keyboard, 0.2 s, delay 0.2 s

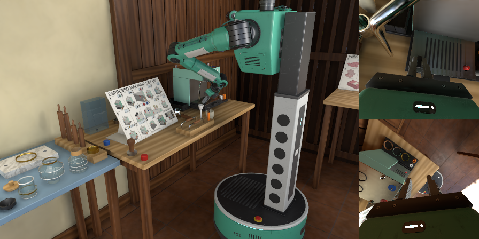R 364 225 2062, 0 100 0, 99 0 10, 40. L 158 561 1835, -48 78 41, 64 -1 77, 12. Base. Camera 628, -1 35 94, 100 2 0

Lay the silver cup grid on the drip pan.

L> z12
